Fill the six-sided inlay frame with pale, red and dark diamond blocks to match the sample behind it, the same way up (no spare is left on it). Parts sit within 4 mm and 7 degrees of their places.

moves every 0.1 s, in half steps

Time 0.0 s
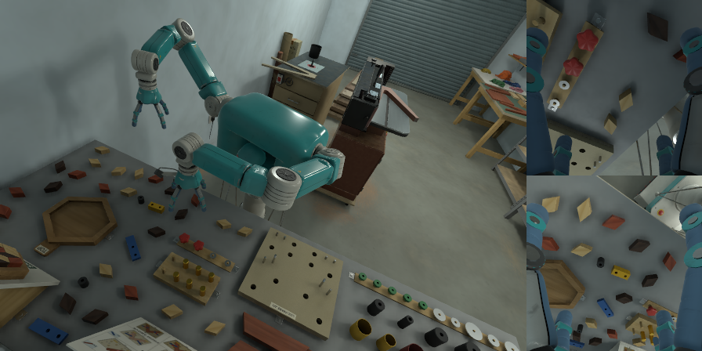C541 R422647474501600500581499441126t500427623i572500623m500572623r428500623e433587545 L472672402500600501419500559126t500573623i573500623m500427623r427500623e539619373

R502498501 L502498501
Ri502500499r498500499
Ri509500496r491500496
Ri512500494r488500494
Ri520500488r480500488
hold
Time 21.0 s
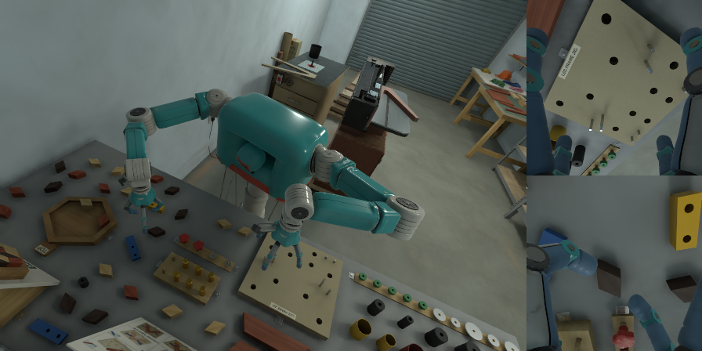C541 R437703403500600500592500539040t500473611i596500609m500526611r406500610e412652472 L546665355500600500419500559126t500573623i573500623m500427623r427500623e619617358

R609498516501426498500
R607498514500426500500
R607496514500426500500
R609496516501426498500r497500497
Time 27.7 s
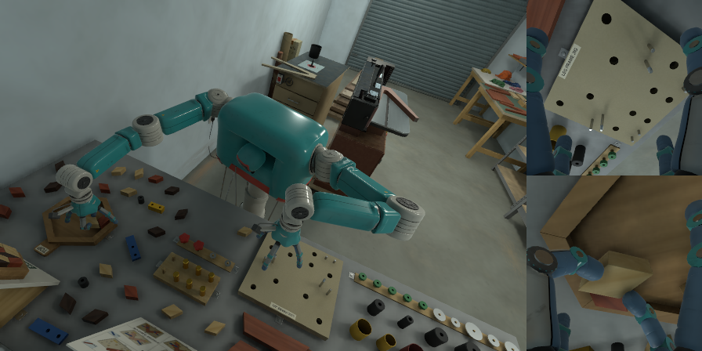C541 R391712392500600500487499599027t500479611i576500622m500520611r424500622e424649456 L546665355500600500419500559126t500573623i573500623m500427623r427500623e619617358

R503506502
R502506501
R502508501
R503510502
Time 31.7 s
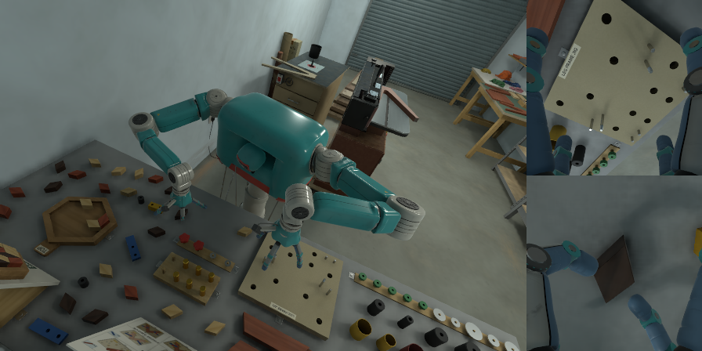C541 R463718420500600500466500594038t500474611i596500609m500526611r404500608e413659474 L547665355500600500419500559126t500573623i573500623m500427623r427500623e619617358

R503512502m500495500
R502502501t500503500m500495500
Rt500503500m500495500
Rt500498500m500499500
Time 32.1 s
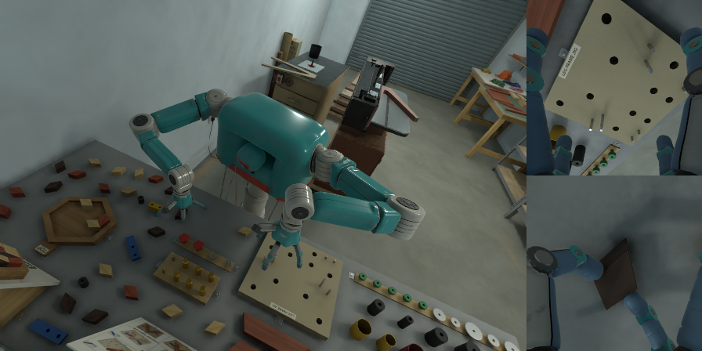C541 R463720420500600500465500594029t500479612i596500609m500521612r404500608e414660474 L547665355500600500419500559126t500573623i573500623m500427623r427500623e619617358

Rt500502497i499500501m500493496r501500501
R502492501t500507495i497500503m500487492r504500503
R502468501t500510493i494500505m500485489r506500505
R497438500t500508495i493500505m500488492
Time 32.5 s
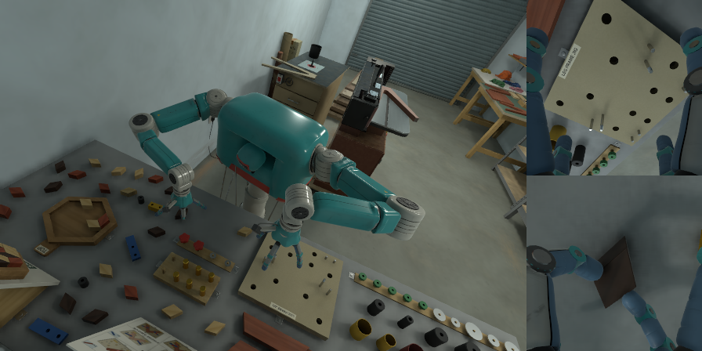C541 R463717420500600500465500594027t500479611i594500611m500519610r407500611e413659474 L546665355500600500419500559126t500573623i573500623m500427623r427500623e619617358

R485410496t500511494i494500505m500486491r505500504
R466398492500504500500i495500504m500485491r505500504
R428426485500506500500t500512493i494500504m500484490r506500504
R393464476500508500500i496500503r506500504
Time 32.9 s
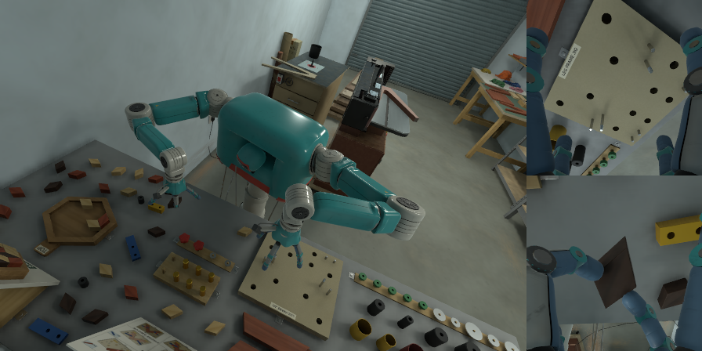C541 R454699418500600500467500594027t500479611i587500616m500519611r412500616e410648476 L547665355500600500419500559126t500573623i573500623m500427623r427500623e619617358

R375488472500512500500
R374496471500512500500i497500501r504500502
R375498472500512500500i499500500r504500502
R375496472499514502500
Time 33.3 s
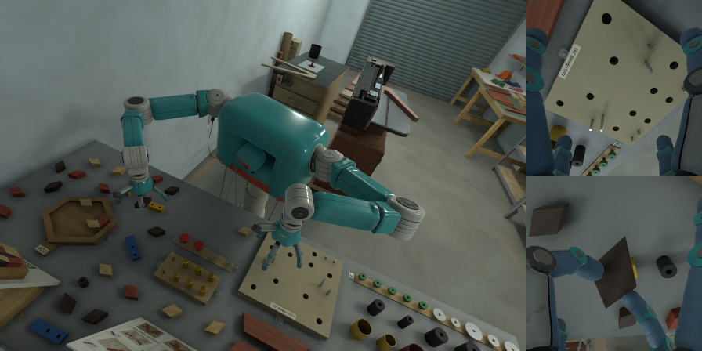C541 R427698411501600501476500597027t500479611i583500619m500520611r418500619e407645481 L547665355500600500419500559126t500573623i573500623m500427623r427500623e619617358

R375496472499512502500i496500502r504500502
R378500472499512502500
R387514473499510502500i494500503r504500502
R397528476499508502500
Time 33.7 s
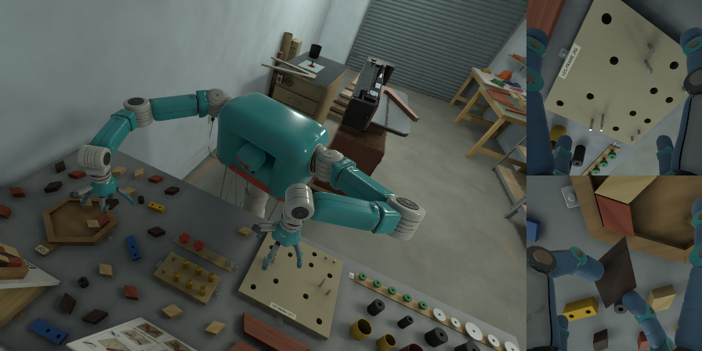C541 R400700404501600500485500599027t500479611i579500620m500520611r422500621e409645476 L547665355500600500419500559126t500573623i573500623m500427623r427500623e619617359

R427542484i497500502
R460548492500502503500
R486534499
R497512500
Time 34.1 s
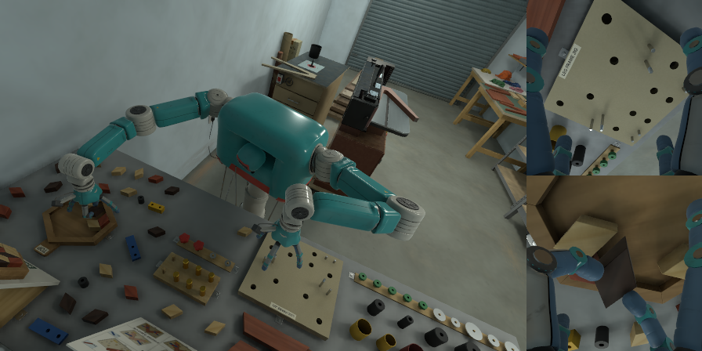C541 R389709401500600501487499599027t500479611i577500622m500520611r423500622e413648469 L546665355500600500419500559126t500573623i573500623m500427623r427500623e619617358

Ri501500499r501500500
hold
hold
Ri499500500
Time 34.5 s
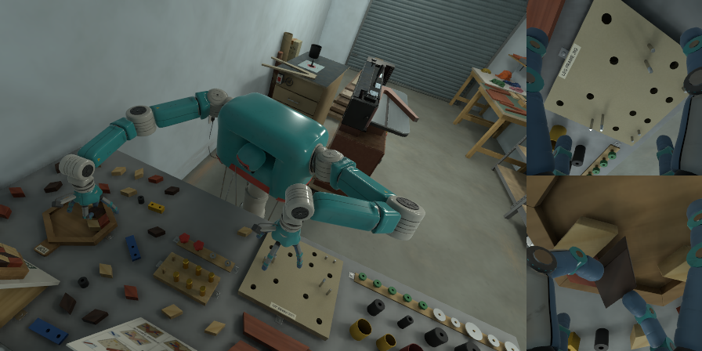C541 R389709401500600500487499599027t500479611i577500621m500520611r425500622e413648469 L546665355500600500419500559126t500573623i573500623m500427623r427500623e619617358

R502498501
R502502501
R502506501
R502506501
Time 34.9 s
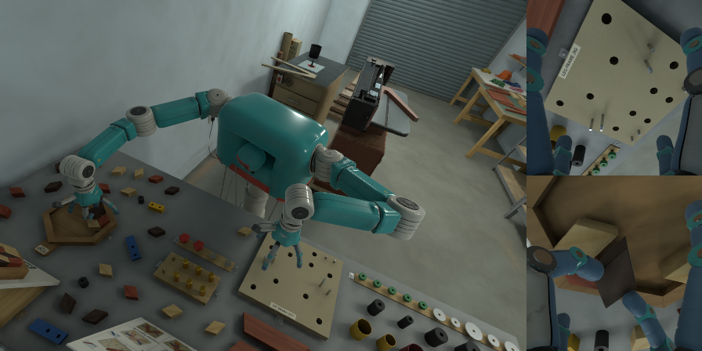C541 R389710401500600501487499599027t500479611i576500622m500520611r424500622e414649469 L546665355500600500419500559126t500573623i573500623m500427623r427500623e619617358

R502506501
R504506501
R506506499
R506506499
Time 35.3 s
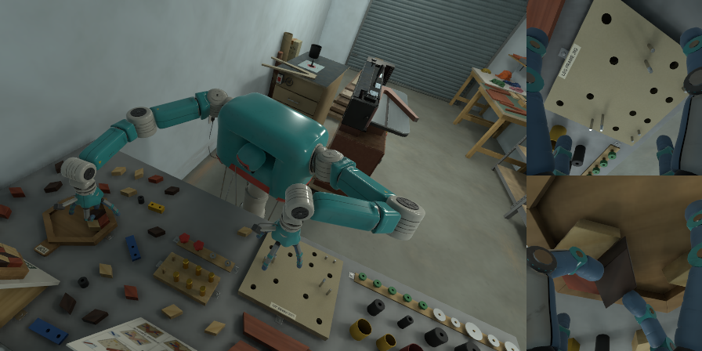C541 R390712401500600500487500599027t500479611i576500622m500520611r424500622e414650469 L546665355500600500419500559126t500573623i573500623m500427623r427500623e619617358

R503506500
R502506501
R502506501
R504506501
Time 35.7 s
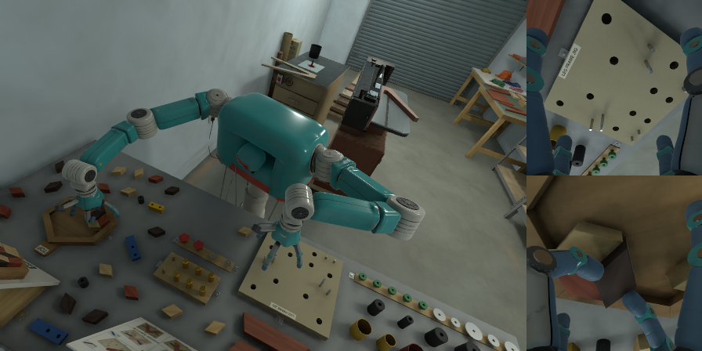C541 R390714401500600500487500599027t500479611i576500622m500520611r424500622e414651469 L546665355500600500419500559126t500573623i573500623m500427623r427500623e619617358

R504506501
R503504500
hold
hold
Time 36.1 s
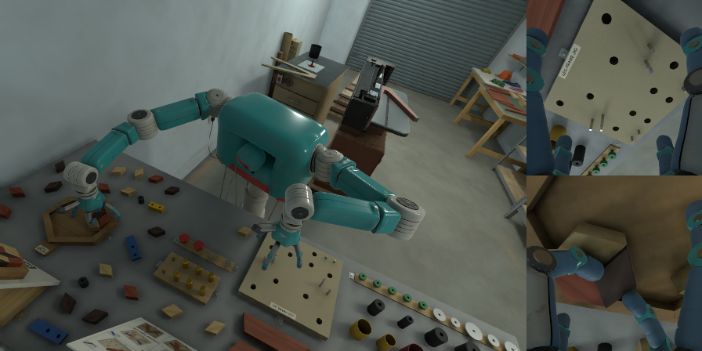C541 R390716400500600500487500599027t500479611i576500622m500520611r424500622e415652468 L546665355500600500419500559126t500573623i573500623m500427623r427500623e619617358

hold
hold
R500496503
R502496504
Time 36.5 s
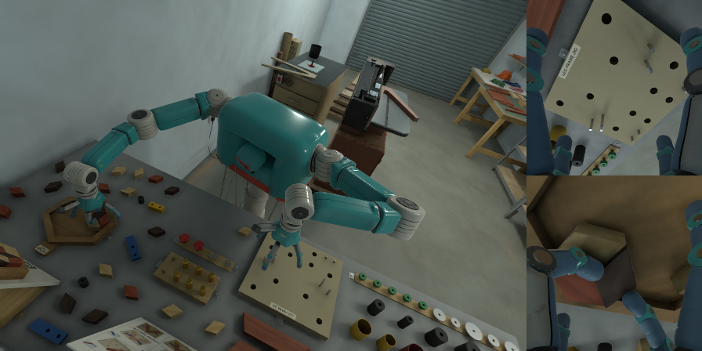C541 R390716401500600500487500599027t500479611i576500622m500520611r424500622e415652468 L546665355500600500419500559126t500573623i573500623m500427623r427500623e619617358

hold
hold
hold
R502498501t500507496m500489494
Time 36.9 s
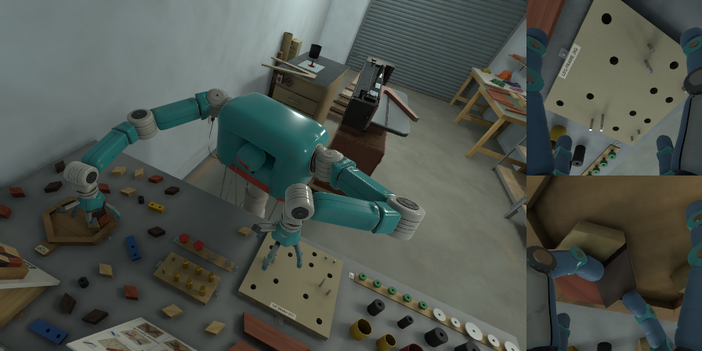C541 R390716401500600500487500599027t500479611i576500622m500520611r424500622e414652469 L546665355500600500419500559126t500573623i573500623m500427623r427500623e619617358

Rt500501499m500498499
R502498501t500499500m500501500
Rt500497500m500503500
Rt500496500m500504500
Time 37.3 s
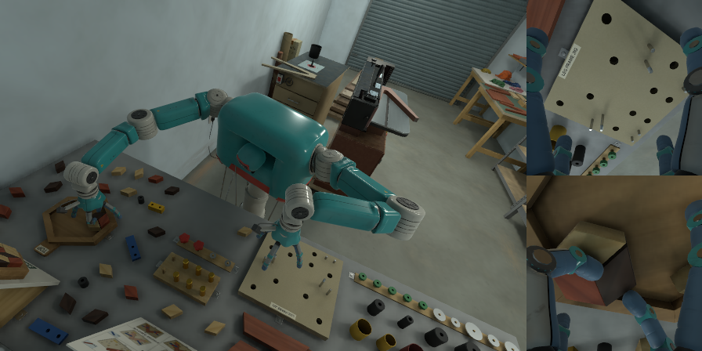C541 R390716401500600500487500599028t500478611i576500622m500520611r424500622e414652469 L546665355500600500419500559126t500573623i573500623m500427623r427500623e619617358

R502494501t500495500i508500496m500506500r492500496
R500480503i513500492m500505500r486500492
R496464512i514500492r486500492
R480458545i513500491r487500491
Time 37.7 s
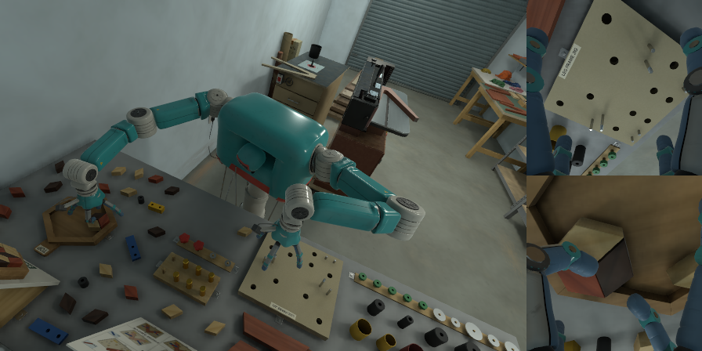C541 R390712402500600500487500599038t500474611i586500616m500526611r414500616e413650470 L547665355500600500419500559126t500573623i573500623m500427623r427500623e619617358

R461462584i509500493r491500494
R450476608498498499500i506500495r494500495
R445488617500496500500
R445496617500496500500r498500498
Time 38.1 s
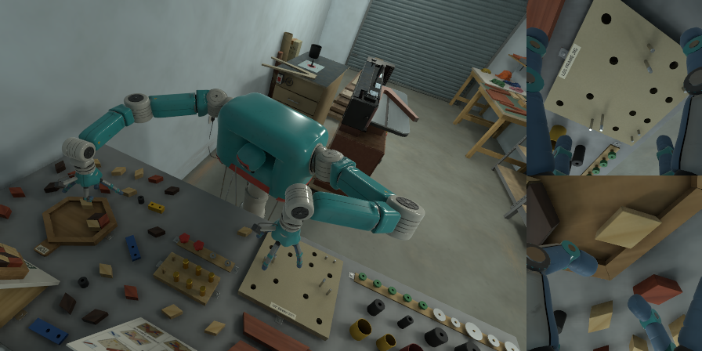C541 R379708423500600500485500599039t500473611i595500609m500526611r405500610e404647491 L546665355500600500419500559126t500573623i573500623m500427623r427500623e619617358

R445496617
R447496618501498498500
R447496618501496498500
R445498617500496500500
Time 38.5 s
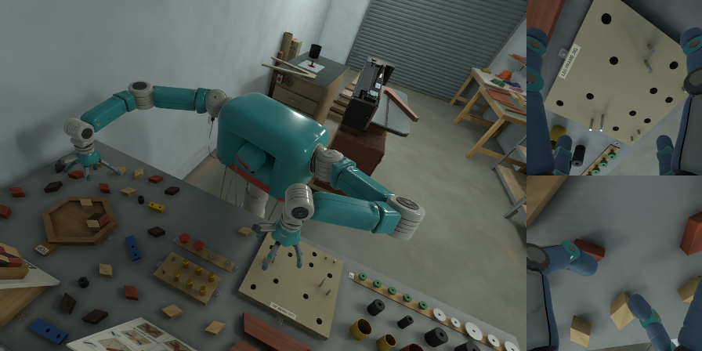C541 R367707448500600500483500599039t500473611i596500609m500526611r404500609e401643512 L546665355500600500419500559126t500573623i573500623m500427623r427500623e619617358

R447500615500496500500
R446512613
R451528603500498500500
R466544570
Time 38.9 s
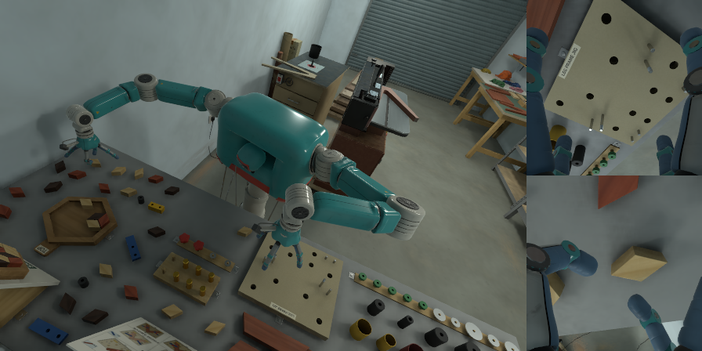C541 R355711472500600500481500598039t500473611i596500609m500526611r404500608e402642526 L547665355500600500419500559126t500573623i573500623m500427623r427500623e619617358

R484548533
R497530510502500501500
R499508504
hold
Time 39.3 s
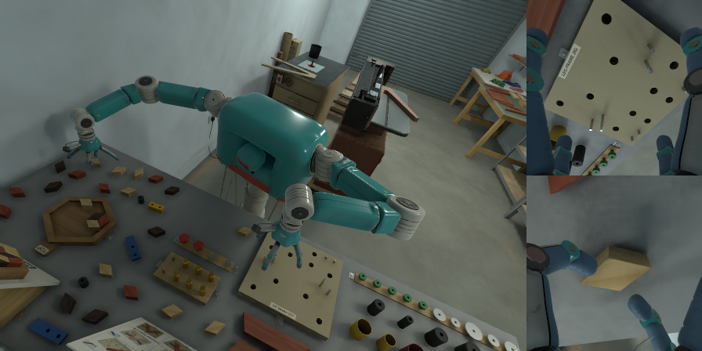C541 R353718477500600500481500598039t500473611i596500609m500526611r404500608e403645526 L546665355500600500419500559126t500573623i573500623m500427623r427500623e619617358

hold
hold
hold
R503498500
R501498498
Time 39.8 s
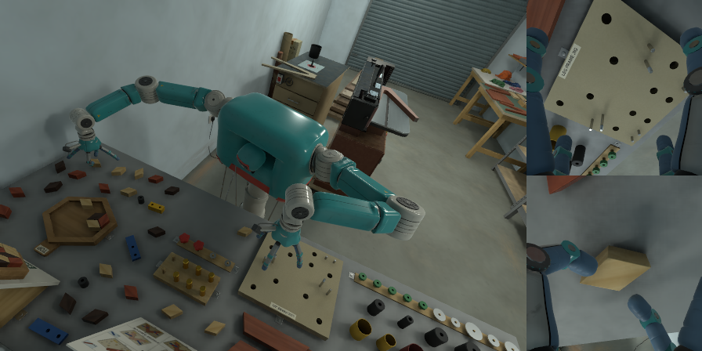C541 R353718476500600500481500598039t500473611i596500609m500526611r404500608e403645526 L547665355500600500419500559126t500573623i573500623m500427623r427500623e619617358

hold
hold
hold
R502506501t500505500m500495500
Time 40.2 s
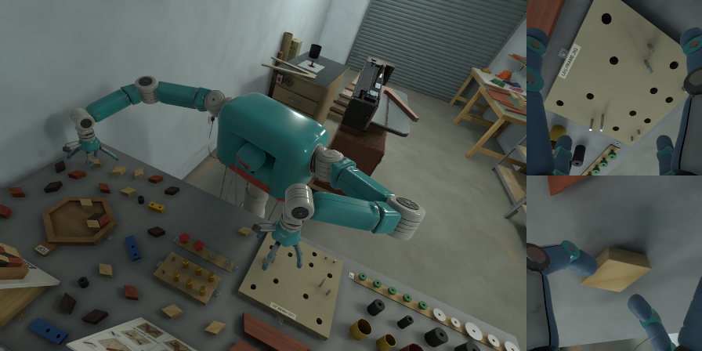C541 R353718476500600500481500598039t500473611i596500609m500526611r404500608e402645526 L547665355500600500419500559126t500573623i573500623m500427623r427500623e619617358

R502514501
R502510501500498500500t500505500
Rt500503500m500495500
Rt500503500m500495500
Rt500503500m500495500
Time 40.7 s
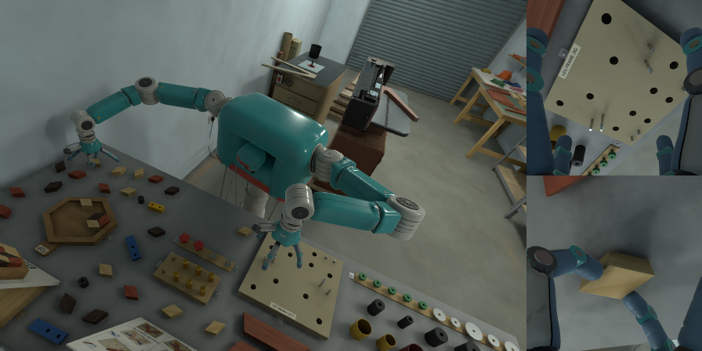C541 R353720476500600500480500598028t500479611i596500609m500521611r404500608e403646526 L547665355500600500419500559126t500573623i573500623m500427623r427500623e619617358

Rt500500499m500497498
R502494501t500502497i497500502m500495496r502500502
R502474501t500504498i496500504m500493496r503500503
R502446497t500505498i496500504r504500503
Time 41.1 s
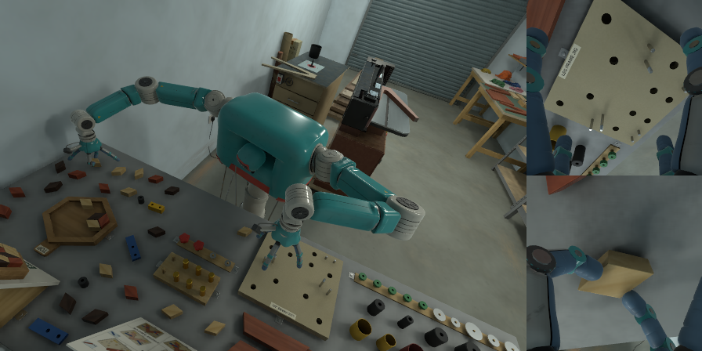C541 R353718476500600500480500598027t500479611i594500610m500519610r405500610e403645526 L546665355500600500419500559126t500573623i573500623m500427623r427500623e619617358

R514422475i496500503m500493497r505500504
R528416451500502500500t500506497m500492496r505500504
R541438423500504500500m500491495r505500503
R552468403t500507496i496500503m500490495r505500504
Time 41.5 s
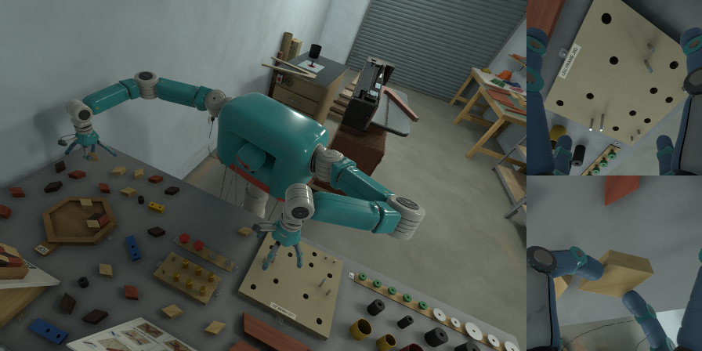C541 R359703466500600500481500598027t500479611i590500614m500519611r410500614e402639524 L547665355500600500419500559126t500573623i573500623m500427623r427500623e619617358

R558490395500502500500i495500503m500489494r505500503
R559496394498504499500t500508495i495500503m500488493r504500503
R557498393498504499500t500509495i495500503m500487493r504500502
R556498394500504500500i496500503m500486492r504500502
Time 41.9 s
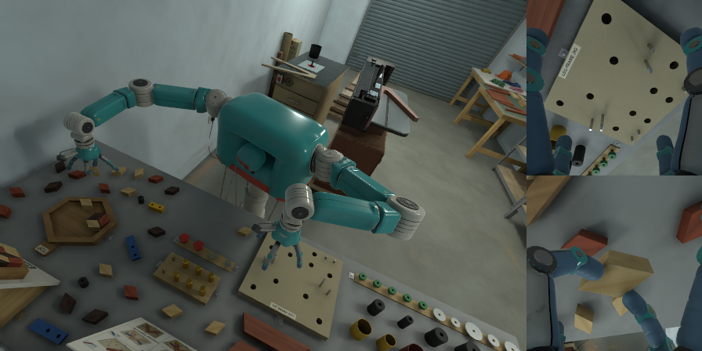C541 R371702443500600500484500599027t500479611i585500617m500519611r416500617e401642509 L547665355500600500419500559126t500573623i573500623m500427623r427500623e619617358

R558498395500504500500
R559500394t500510493i496500502m500484490r503500502
R558508395500502500500
R552516403500504500500t500512492i497500501m500482488r504500502
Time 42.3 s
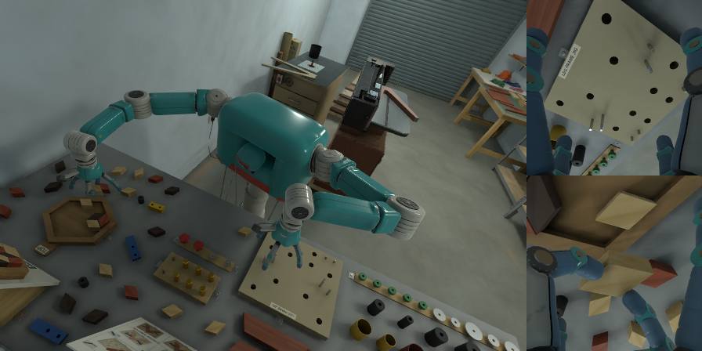C541 R384703419500600500486500599027t500479611i580500620m500519611r419500619e404645489 L547665355500600500419500559126t500573623i573500623m500427623r427500623e619617358

R536528434i497500502r504500502
R521536466
R509524489
Ri497500501r502500501
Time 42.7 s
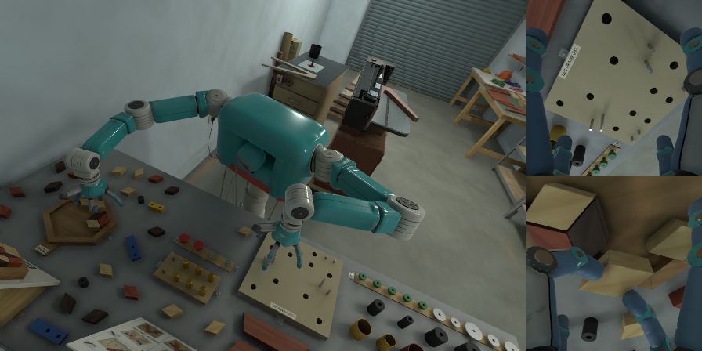C541 R389709410500600500487500599026t500479611i578500621m500519611r423500621e408649480 L546665355500600500419500559126t500573623i573500623m500427623r427500623e619617358

hold
hold
R500498503
hold
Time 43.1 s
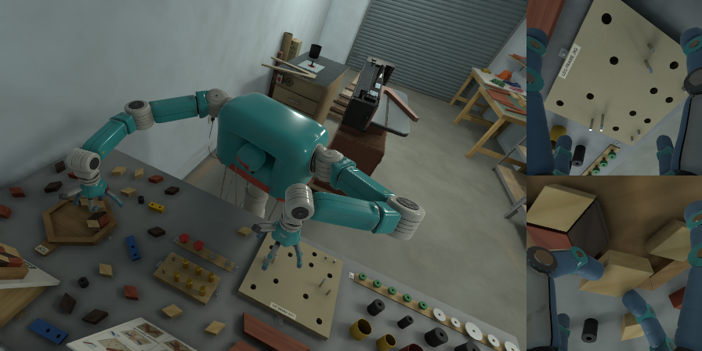C541 R389709410500600500487500599026t500479611i575500622m500519611r424500622e408649480 L546665355500600500419500559126t500573623i573500623m500427623r427500623e619617358

hold
R500498503
hold
hold
